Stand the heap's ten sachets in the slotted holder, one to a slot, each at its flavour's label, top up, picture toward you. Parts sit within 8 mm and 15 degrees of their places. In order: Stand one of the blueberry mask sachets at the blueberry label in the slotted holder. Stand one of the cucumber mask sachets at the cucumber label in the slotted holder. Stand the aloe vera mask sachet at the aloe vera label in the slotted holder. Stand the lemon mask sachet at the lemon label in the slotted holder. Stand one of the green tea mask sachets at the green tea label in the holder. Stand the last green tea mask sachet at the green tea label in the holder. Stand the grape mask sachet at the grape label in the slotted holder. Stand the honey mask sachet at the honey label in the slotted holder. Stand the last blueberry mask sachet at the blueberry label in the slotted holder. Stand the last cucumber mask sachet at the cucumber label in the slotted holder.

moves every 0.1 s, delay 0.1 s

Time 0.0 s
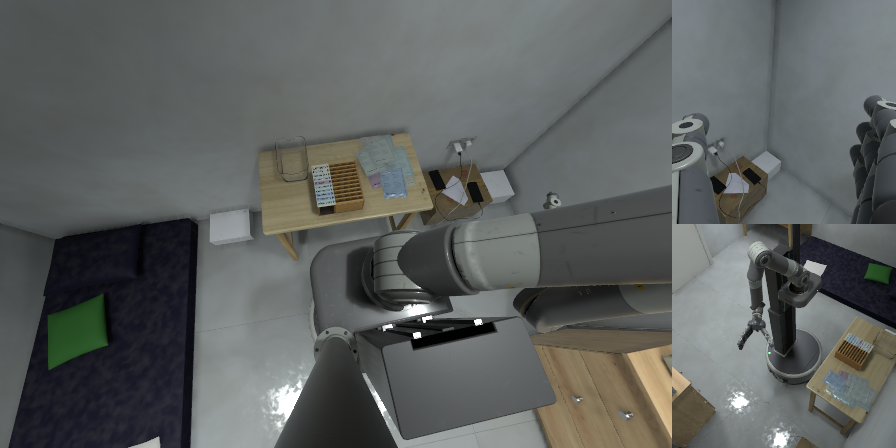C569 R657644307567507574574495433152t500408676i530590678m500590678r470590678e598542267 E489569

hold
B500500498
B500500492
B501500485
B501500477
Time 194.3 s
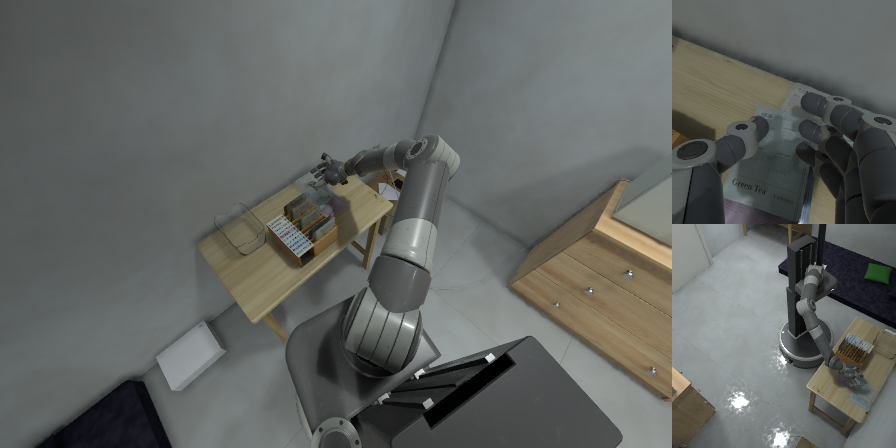C555 R477710453428562531539499592031t500472676i530525678m500526678r470525678e559604363 E472555

R504520489
R502517494
R500511497
R500506499
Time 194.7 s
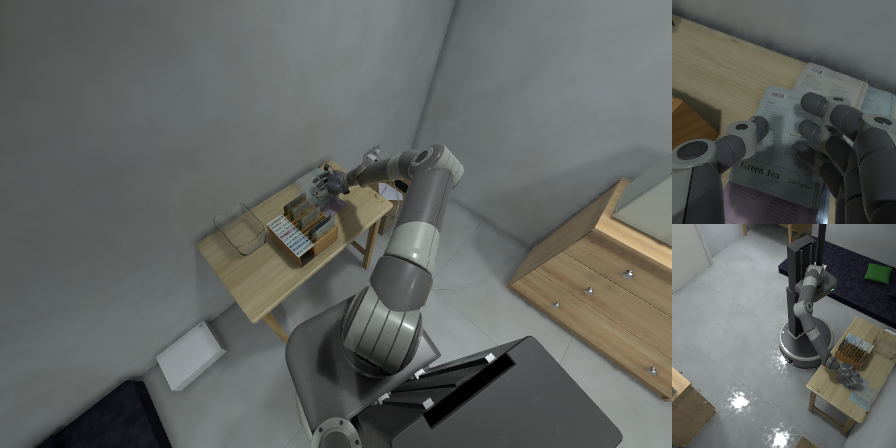C555 R478718449427562530538500592031t500472676i530525678m500526678r470525678e561609363 E472555

R500503501
R500502500
hold
R501501500
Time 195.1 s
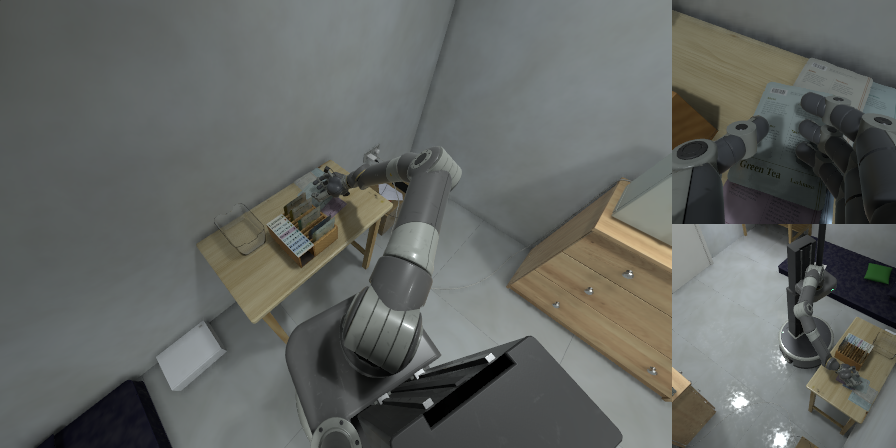C555 R478720449427562530538500592031t500472676i530525678m500526678r470525678e561610363 E472555

R504501500500501500500
R507500500500502500500
R510499500500503500500
R511500500
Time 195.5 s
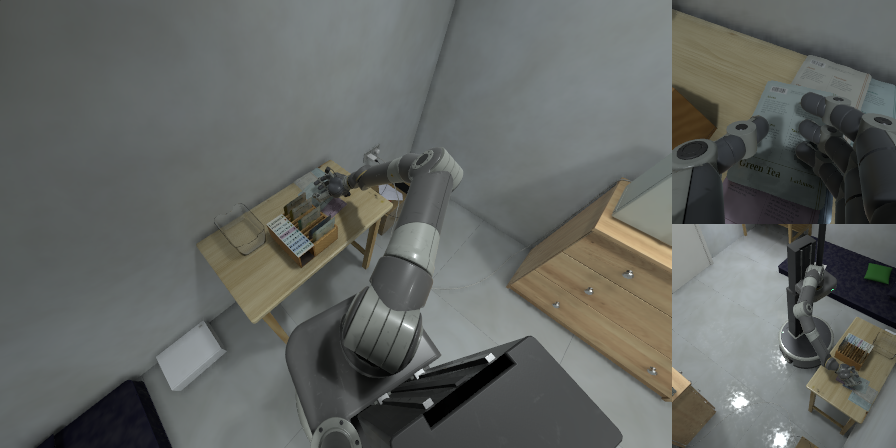C555 R480720449428562531540500592031t500472676i530525678m500526678r470525678e563609362 E472555

R507501499500501500500
hold
R500500500
hold
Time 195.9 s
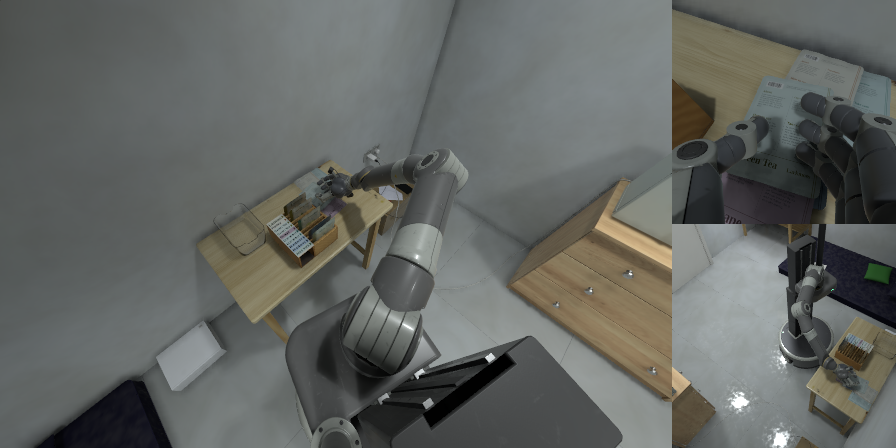C555 R483720449429562532542500591031t500472676i530525678m500526678r470525678e564610362 E472555

R501500500
R505500500500501500500
R510499500500502499500
R512499500500503499500
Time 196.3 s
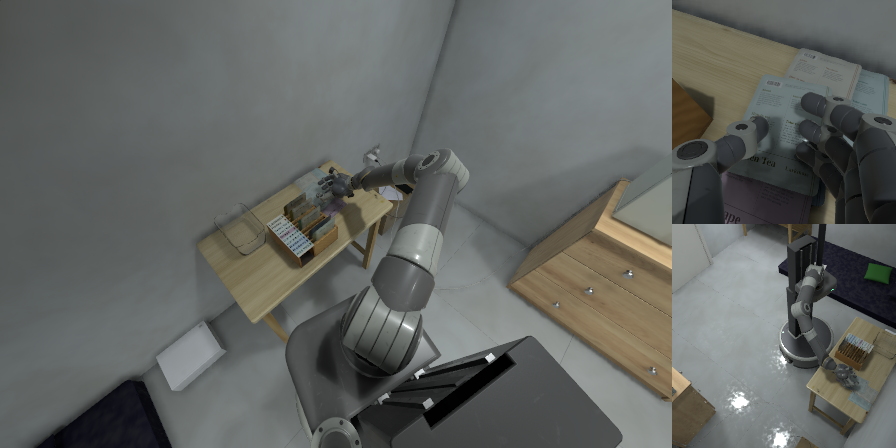C555 R485720449429562533543500590031t500472676i530525678m500526678r470525678e566609361 E472555

R512500500500503500500
R511500500500503500500
R511500500500503500500
R511500500500502500500
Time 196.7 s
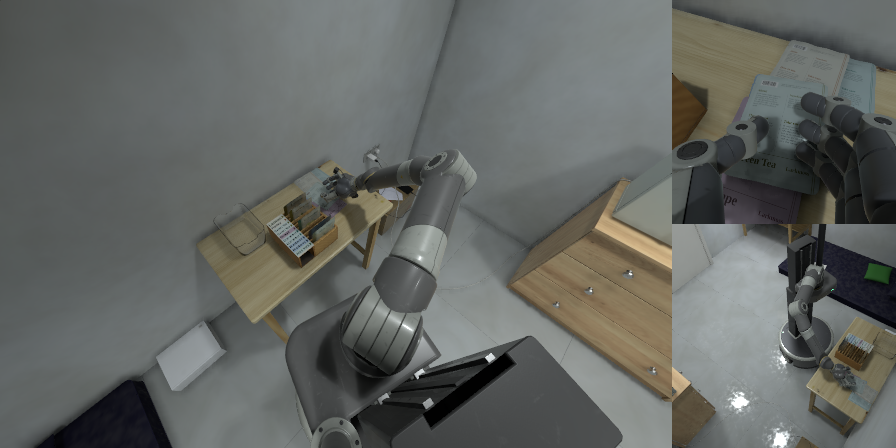C555 R490720449431563537547500588031t500472676i530525678m500526678r470525678e569609359 E472555

R511500500500502500500
R512500500500503500500
R511500500500503500500
R508501500
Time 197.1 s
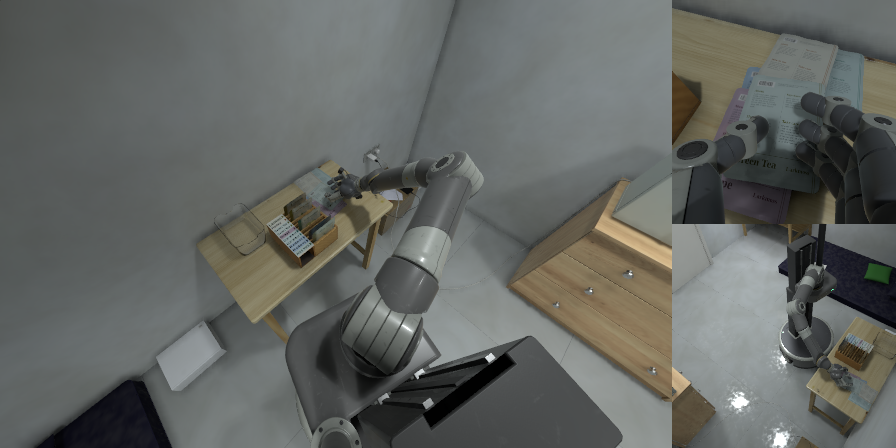C555 R495720449433563539551500586031t500472676i530525678m500526678r470525678e572608357 E472555

R506503500500501500500
R506504500500502500500
R506504500
R506505500500501500500
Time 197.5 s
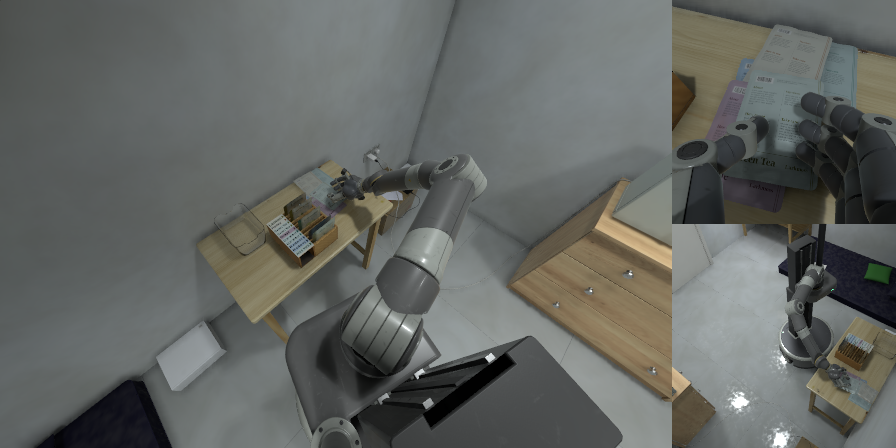C555 R498722449433563541552500585031t500472676i530525678m500526678r470525678e574610356 E472555

R506506500500501500500
R508504500500502500500
R510501500500503499500
R513501500500503499500r500501500
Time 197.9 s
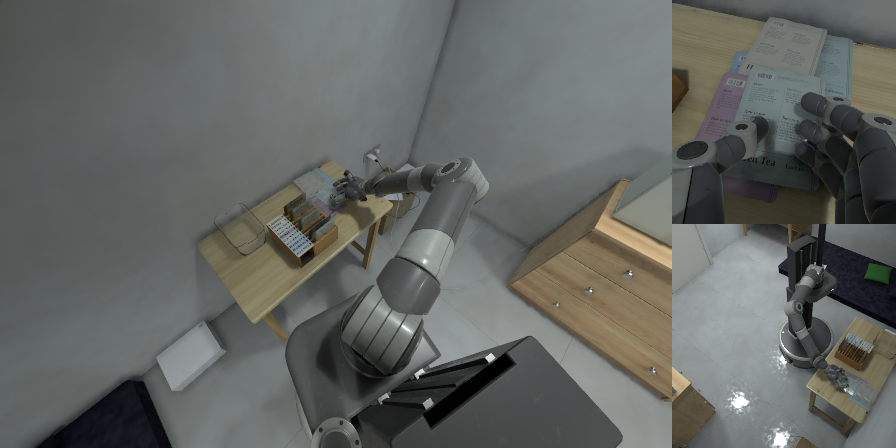C555 R502723449435563543555500584031t500472676i530525678m500526678r470525678e576611355 E472555

R515501500500503500500
R514500500499503500500
R511499500499503500500
R505494500
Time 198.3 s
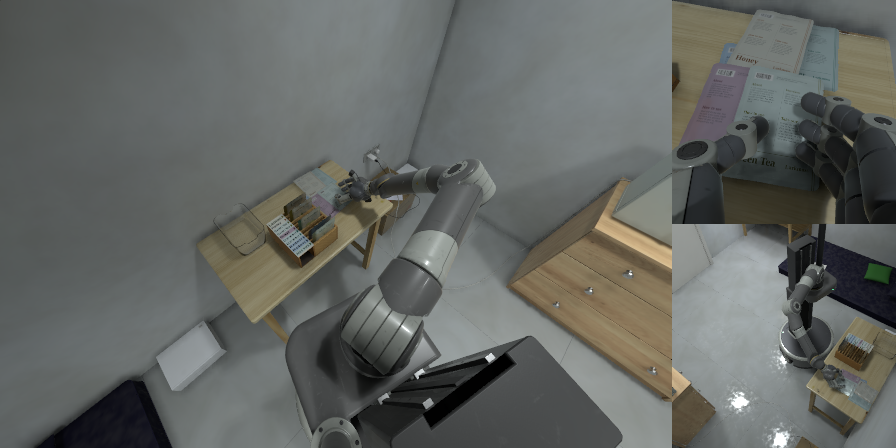C555 R508723449437563545559500581031t500472676i530525678m500526678r470525678e579610353 E472555

R497489499
R485487499
R477490498
R484495499
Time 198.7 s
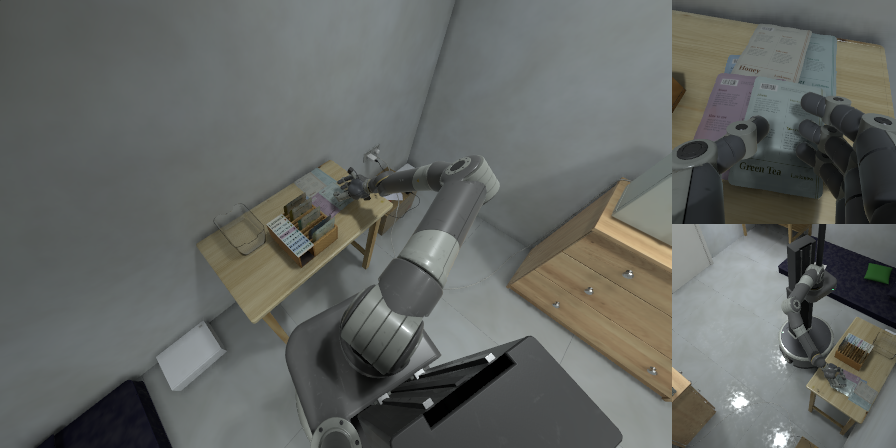C555 R503718449437563545559500581031t500472676i530525678m500526678r470526678e578607353 E472555

R495498499
hold
hold
R497500506
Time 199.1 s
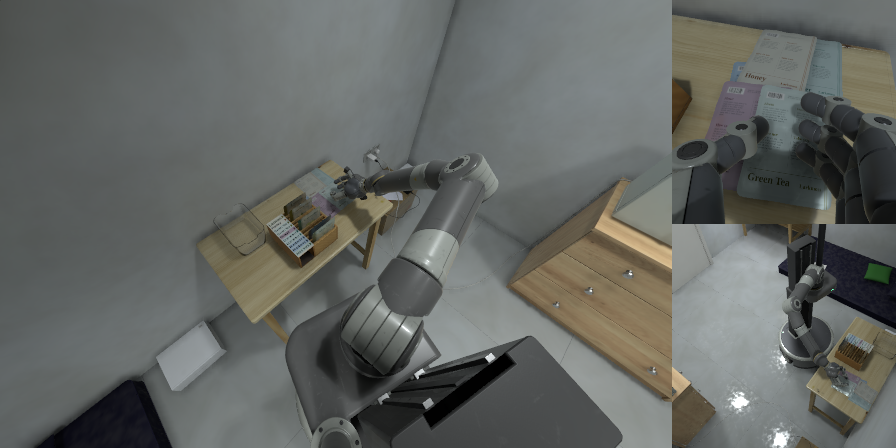C555 R501718449437563545559500581031t500472676i530525678m500526678r470526678e578606353 E472555

R495501512
R494502514501500500500
R493502513
R494501512
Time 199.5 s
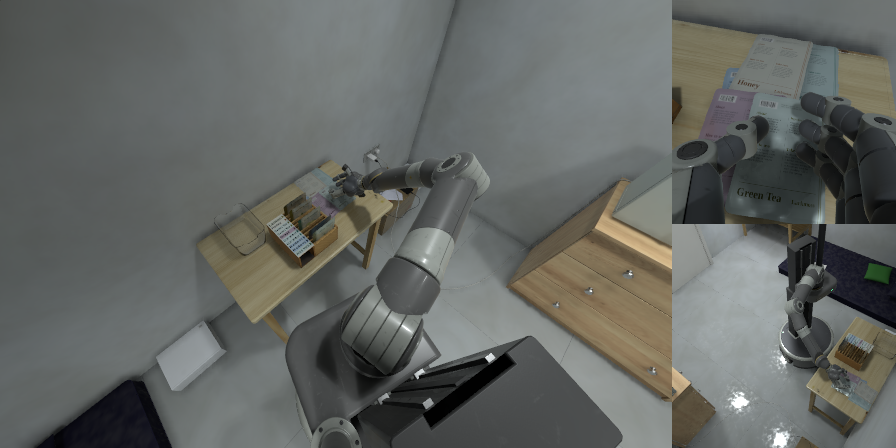C555 R499719454437563546559500581031t500472676i530525678m500526678r470526678e573608357 E472555

R494501513
R495501514
R494501513500500501500
R494501513
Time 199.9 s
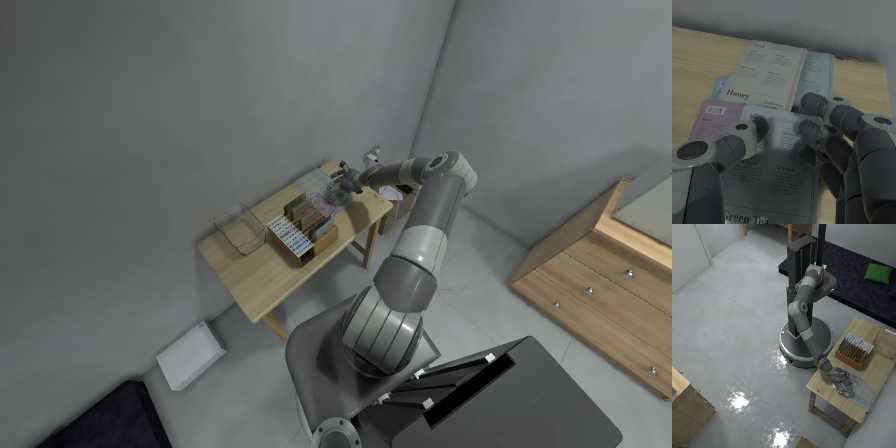C555 R496719460437563545559500581031t500472676i530525678m500526678r470526678e567610360 E472555

R495503512
R497506507
R499508502
R500507500
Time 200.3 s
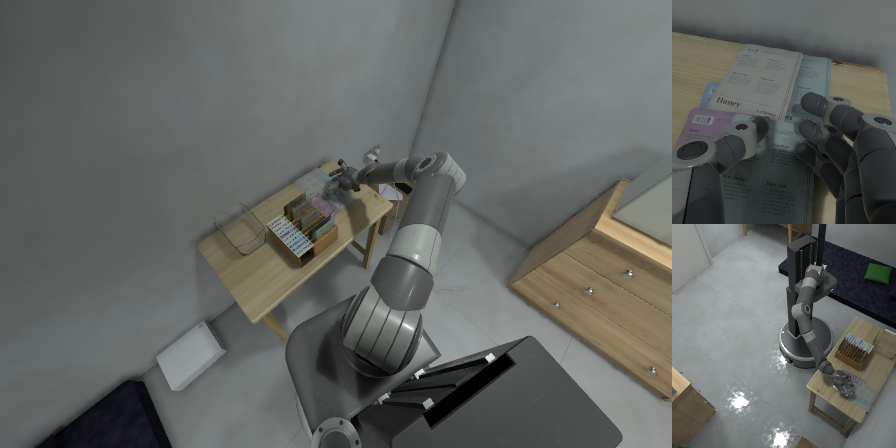C555 R495722463436562545559501581031t500472676i530525678m500526678r470526678e564613362 E472555

R500505500
R499503500
R500502500
R505501502
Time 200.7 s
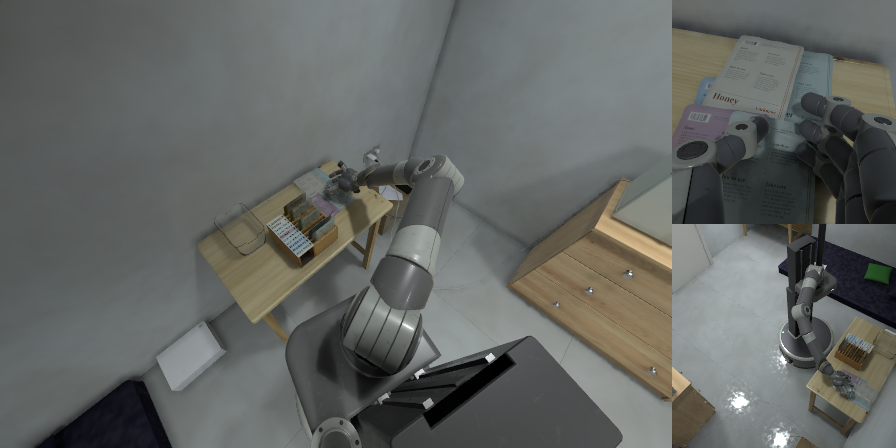C555 R495723463436562546559500581031t500472676i530525678m500526678r470526678e564615362 E472555

R511500503
R518499504
R524500504
R531500502500501499500
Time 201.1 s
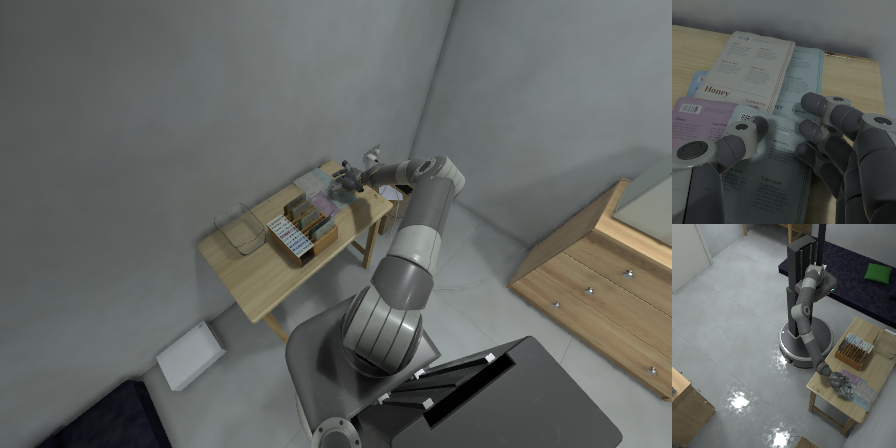C555 R502723465437562546559500581031t500472676i530525678m500526678r470526678e565615362 E472555

R535500499
R537499493
R535500487
R533500482499501500500
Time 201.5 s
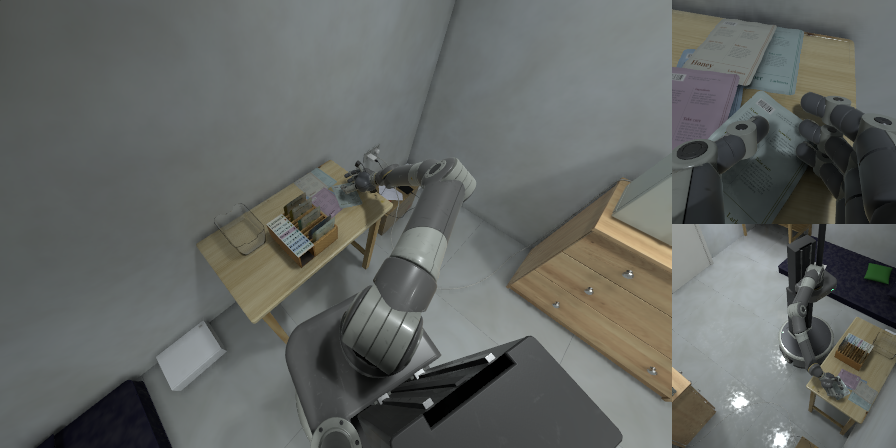C555 R518723462438563546560500580031t500472676i530525678m500526678r470526678e573614357 E472555

R531501479499501499500
R528500475
R526500472
R522500470499501500500
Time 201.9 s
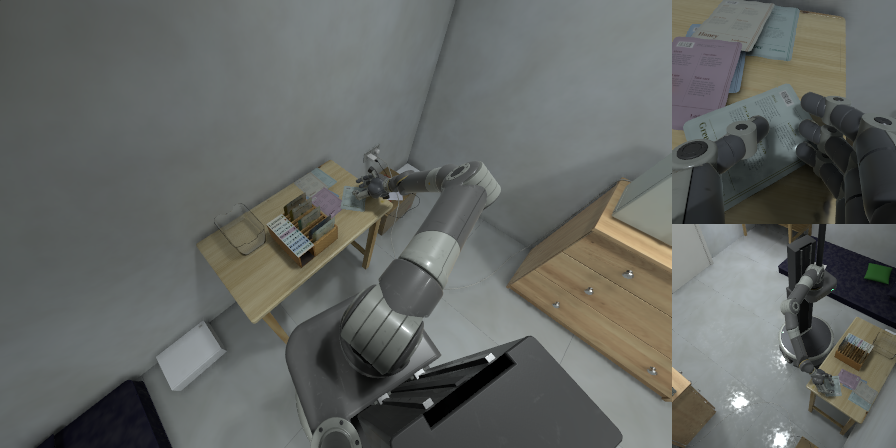C555 R531723452439564547561500580031t500472676i530525678m500526678r470526678e583610350 E472555

R518500468
R514500466
R511500464499500500500
R508500463499500499500
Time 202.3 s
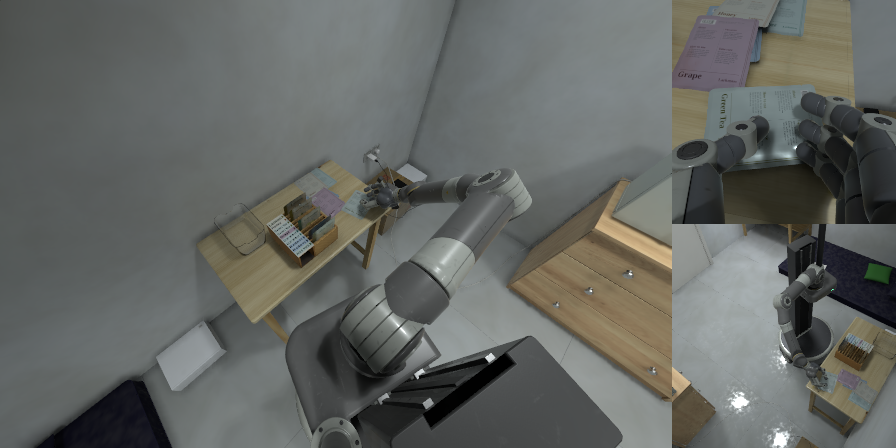C555 R537723437440564547562500579031t500472676i530525678m500526678r470526678e593606339 E472555

R505500463
R502500466499500500500
R500500471
R500501478
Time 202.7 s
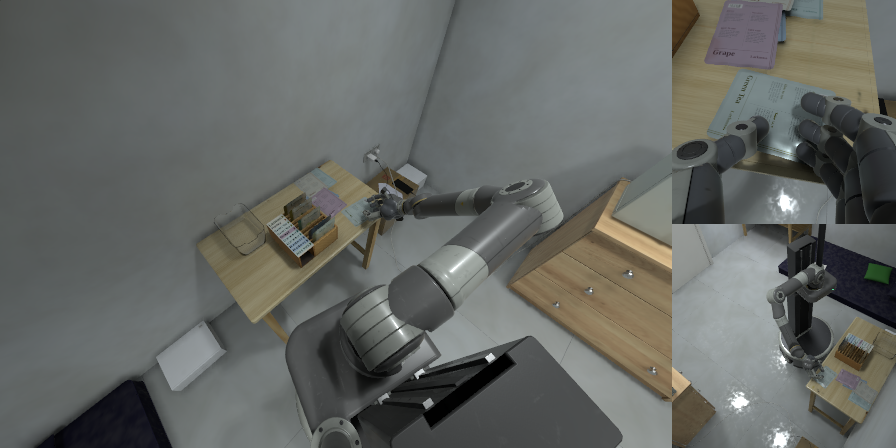C555 R539723422441565547562500578031t500472676i530525678m500526678r470526678e601603329 E472555

R500500485500500500500
R498494493
R495489500
R488490509
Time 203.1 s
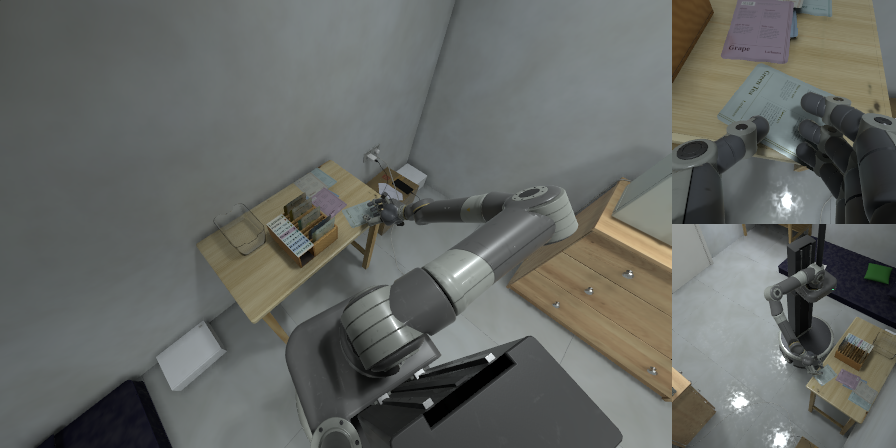C555 R538721418441565548562500578031t500472676i530525678m500526678r470526678e603601325 E472555

R479493516
R475495520
R475495520
R484497512
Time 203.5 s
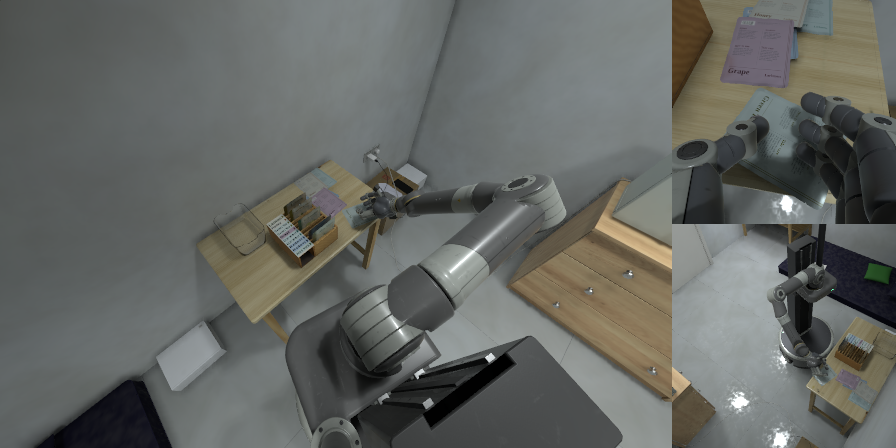C555 R528718426441565547562500578031t500472676i530525678m500526678r470526678e598600333 E472555

R495499504
hold
hold
R503503502
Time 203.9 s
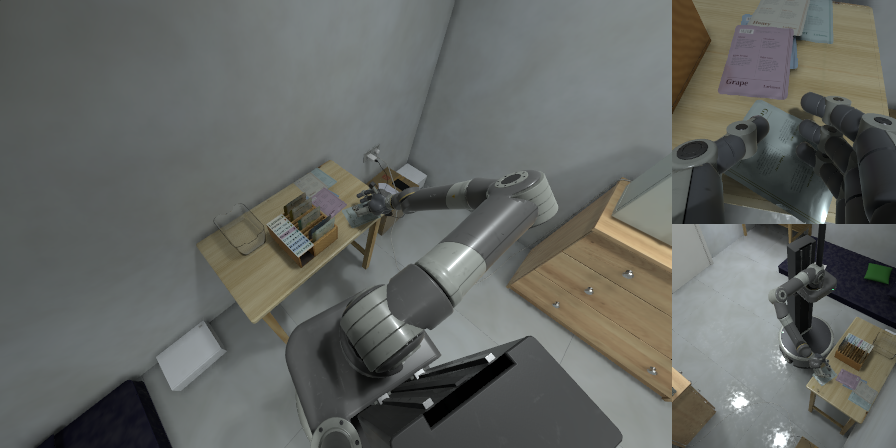C555 R527718427441565547562500578031t500472676i530525678m500526678r470526678e597600334 E472555

R506505504
R507507506500499501500
R506507506
R504508503
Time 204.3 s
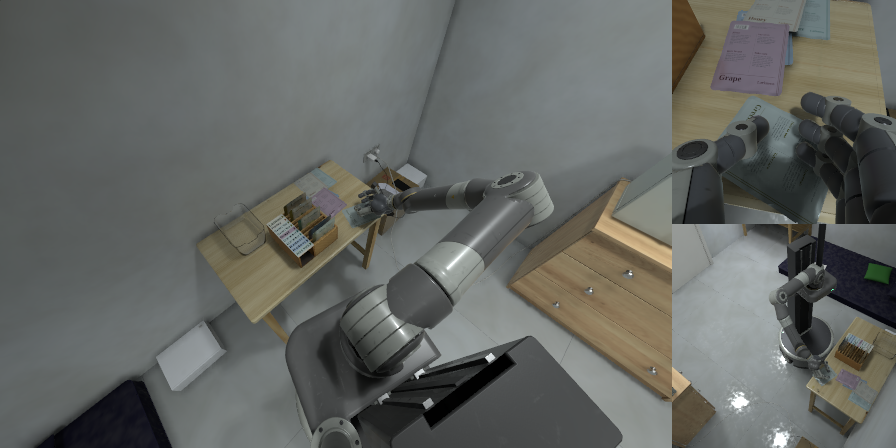C555 R530721429440565547562501579031t500472676i530525678m500526678r470526678e596603335 E472555

R502508501
R500506500
R500503499
R503501496
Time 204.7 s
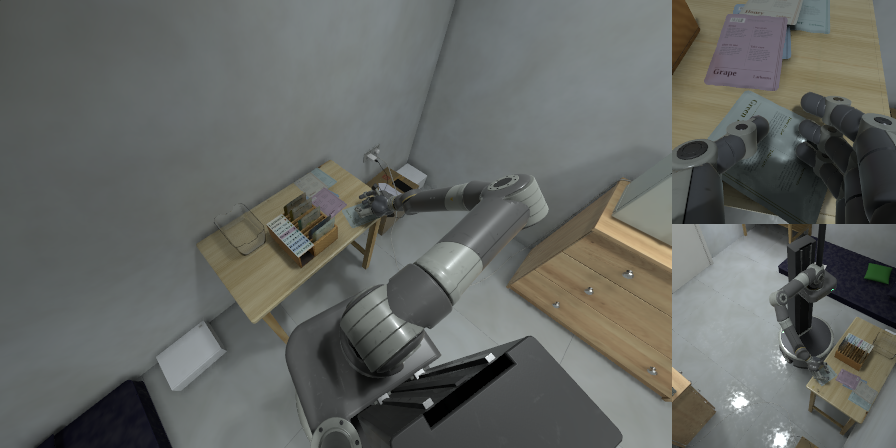C555 R530723429440565547562500579031t500472676i530525678m500526678r470525678e596605336 E472555

R507501493
R511500490
R514500486
R514500484500501500500
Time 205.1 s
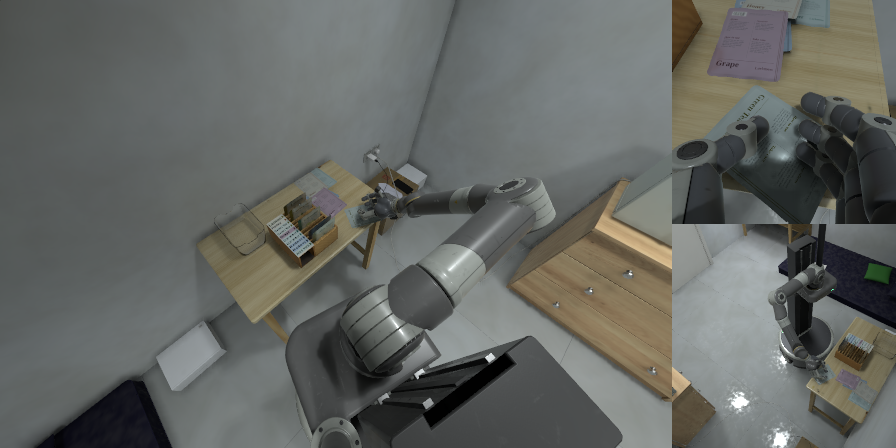C555 R535723425440565547562500579031t500472676i530525678m500526678r470526678e599604332 E472555

R515500484
R512500487r500500501
R509499490
R505494495499500499500
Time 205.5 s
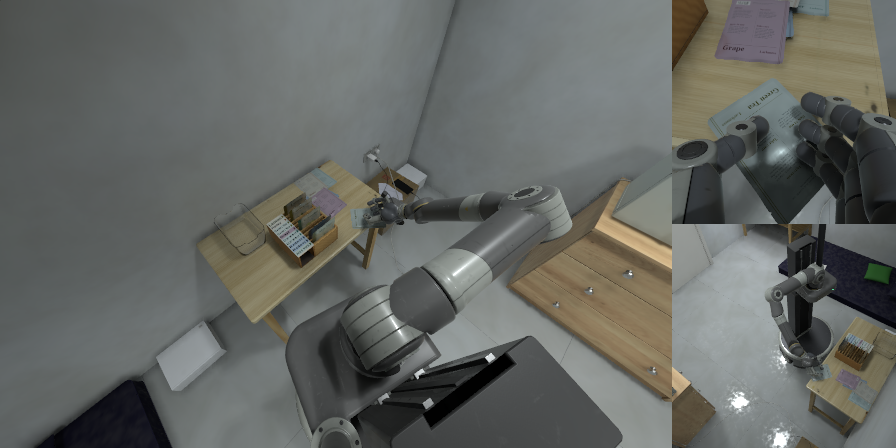C555 R540723419441565548563500578031t500472676i530525678m500526678r470526679e603603326 E472555

R501488499
R499491500
R500497500r500500499
hold
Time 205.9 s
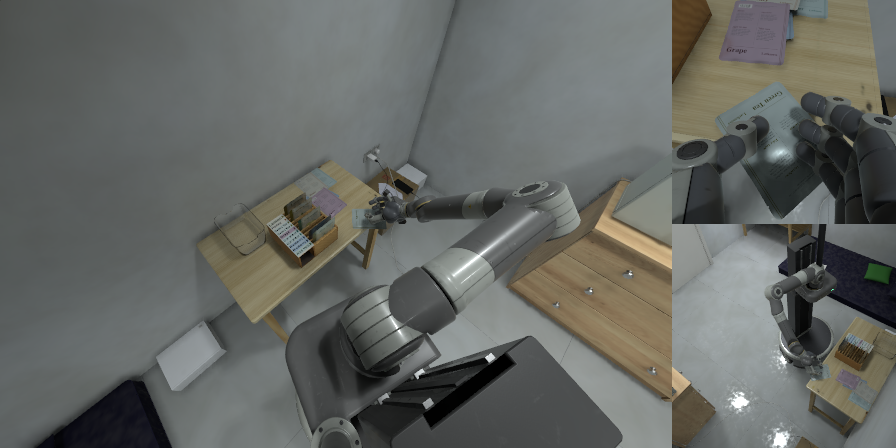C555 R541720419441566547563500578031t500472676i530525678m500526678r470526679e602599326 E472555

hold
Ri500501500r500501500
Rt500492503i500514503m500509503r500513503
Rt500470507i500540506m500530506r500540506
Rt500449504i500572495m500538505r500572495
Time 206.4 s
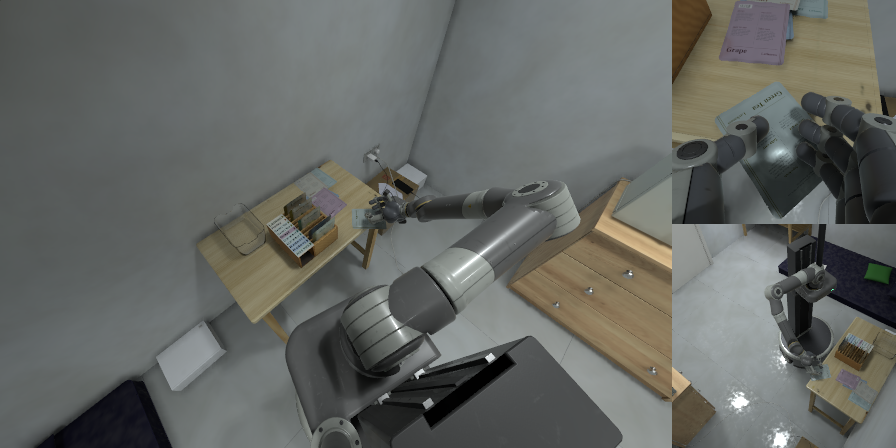C555 R541720419441566547562500578038t500469677i530532680m500530680r470532680e602599326 E472555

Rt500449500i500576483m500550498r500576483
Rt500460495m500531497r500554481
Ri500527486m500522495r500527486
Rt500488496i500515489m500513496r500516489
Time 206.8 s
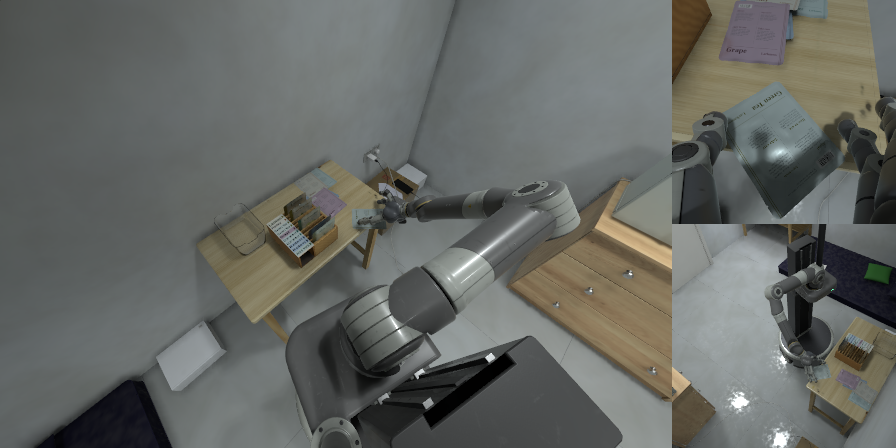C555 R541720419441566547563500578139t500417680i530610668m500579681r470612667e602599326 E472555

Rt500492497i500512491m500510497
R502500498500500501500t500500498m500500499r500509492
R515501488498502505500t500509498m500489499
R530501477497504508500t500510499
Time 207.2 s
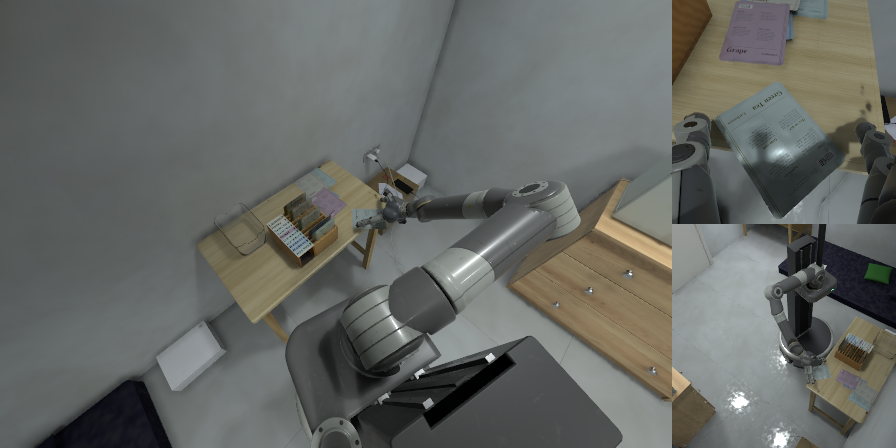C555 R542720418440565547563501578152t500410677i530624657m500586679r470621661e604600324 E472555

R537501473497506510500t500510499m500490499
R536502473496506510500t500508499m500489499
R532503475495505511500t500508500m500488500
R528503479495506512500t500507499m500487500
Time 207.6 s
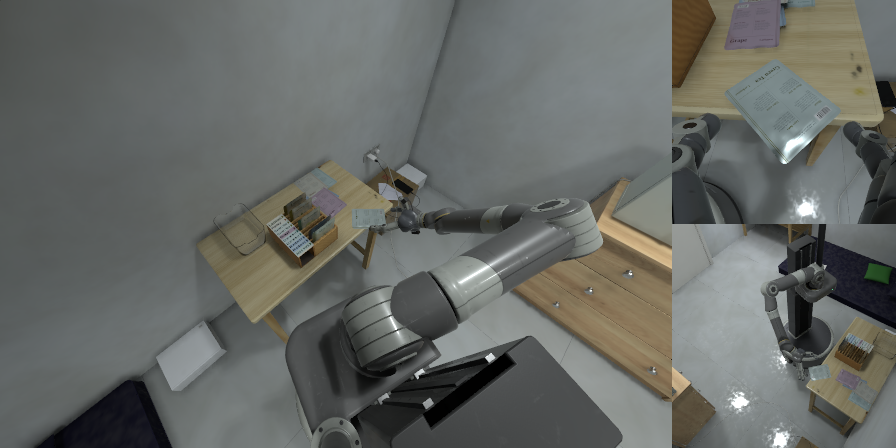C555 R557721407436559549568515572125t500423676i530625657m500571678r470621660e610601313 E472555

R520504486495507513500t500507500m500487501
R512504493495507514500t500507499m500487500
R507505498494508514500t500508500m500488500
R503506500494508515500t500509500m500488500
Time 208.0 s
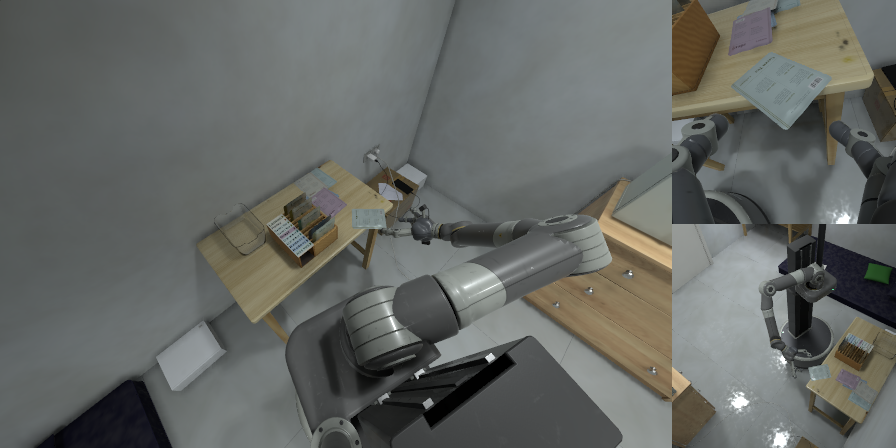C555 R565722402430550552570535562102t500431676i530625657m500556678r470621660e612608309 E472555

R502505500494508516500t500509500m500488500
R502505500494509516500t500510500m500488500
R502505500494509515500t500510500m500488500
R502505500494509515500t500510500m500488500
